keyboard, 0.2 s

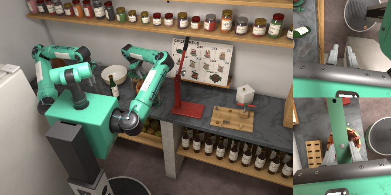R -148 1089 1434, 37 91 -18, -42 0 -91, 36. L -439 941 1205, 2 100 -1, -45 0 -89, 21. Base. Camera 1341, -7 67 74, 99 11 0

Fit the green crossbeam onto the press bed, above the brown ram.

R> f5 x10
